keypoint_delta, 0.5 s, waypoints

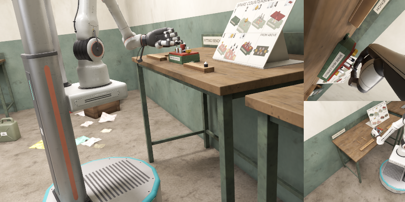R 128 94 1384, 58 1 -82, 81 3 58, 2, tips 25 49 154, 26 82 156, 9 63 92, -15 60 81, -31 59 74. Base. Camera 1058, -3 28 96, 99 11 0

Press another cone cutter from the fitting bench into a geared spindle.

R499504501505501503497500498t500503499i501498499m500500500r500500500l501500500 B500500500
